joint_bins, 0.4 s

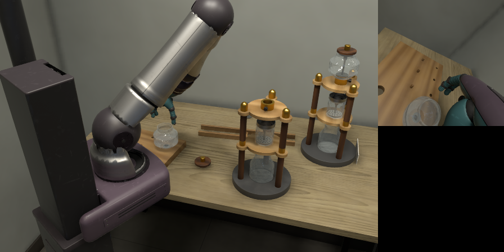R joints 17 48 50 111 3 25 -81, 402 261 155, 1 0 -100, -13 99 0, 78, tips 15 0 125, 24 93 126, 6 93 125, -10 40 66, -21 39 59. Torso joints 672. Base. Camera -327 -701 848, 56 64 -52, 74 -68 -3

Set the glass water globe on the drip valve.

121 148 118 125 121 114 122 207 128 128 128 128 128 128 128 128 128 128 128 128 128 128 128 128 128 128 128
